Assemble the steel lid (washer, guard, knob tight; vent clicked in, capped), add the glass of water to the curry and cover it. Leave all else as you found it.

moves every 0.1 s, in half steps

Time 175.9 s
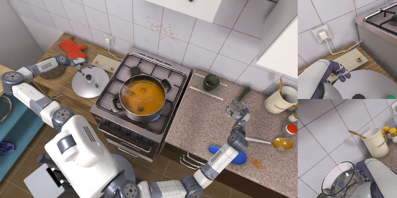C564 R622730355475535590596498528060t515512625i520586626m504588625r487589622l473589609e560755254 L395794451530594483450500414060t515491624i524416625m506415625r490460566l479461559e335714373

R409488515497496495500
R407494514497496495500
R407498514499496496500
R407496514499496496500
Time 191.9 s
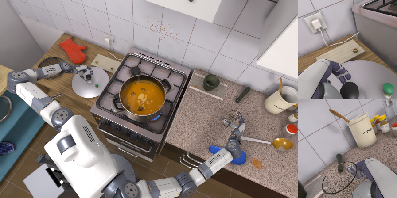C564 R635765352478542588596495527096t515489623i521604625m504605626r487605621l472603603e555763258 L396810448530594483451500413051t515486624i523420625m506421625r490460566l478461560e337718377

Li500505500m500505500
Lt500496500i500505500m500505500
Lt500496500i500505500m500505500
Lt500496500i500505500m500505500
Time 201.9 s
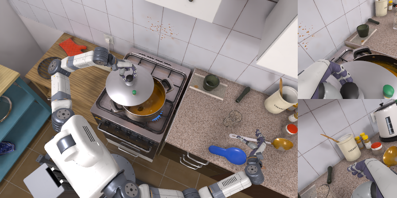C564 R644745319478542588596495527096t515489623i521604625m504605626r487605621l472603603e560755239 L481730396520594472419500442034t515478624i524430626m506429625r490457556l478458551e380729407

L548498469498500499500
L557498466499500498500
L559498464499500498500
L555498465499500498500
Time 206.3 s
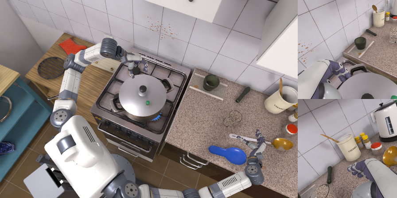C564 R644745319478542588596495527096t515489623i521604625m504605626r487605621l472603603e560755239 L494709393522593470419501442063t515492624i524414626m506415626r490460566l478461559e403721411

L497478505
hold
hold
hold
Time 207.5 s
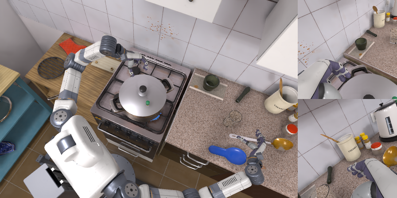C564 R644745319478542588596495527096t515489623i521604625m504605626r487605621l472603603e560755239 L493708393522593470419501442063t515492624i524414626m506415626r490460566l478461559e404720411

hold
hold
hold
hold
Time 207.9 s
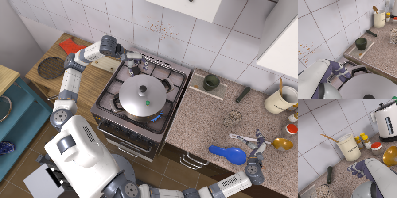C564 R644745319478542588596495527096t515489623i521604625m504605626r487605621l472603603e560755239 L493708393522593471419501442063t515492624i524414626m506415626r490460566l478461559e404720411

hold
hold
hold
hold
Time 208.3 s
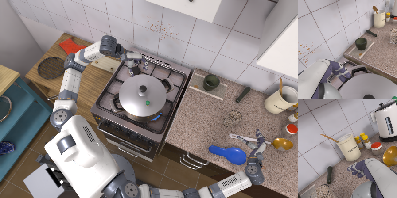C564 R644745319478542588596495527096t515489623i521604625m504605626r487605621l472603603e560755239 L493708393522593471419501442063t515492624i524414626m506415626r490460566l478461559e404720411

hold
hold
hold
hold
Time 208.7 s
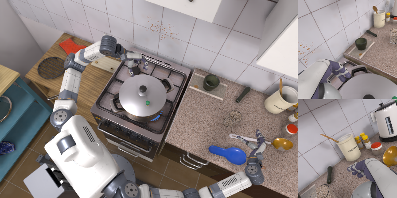C564 R644745319478542588596495527096t515489623i521604625m504605626r487605621l472603603e560755239 L493708393522593471419501442063t515492624i524414626m506415626r490460566l478461559e404720411

done
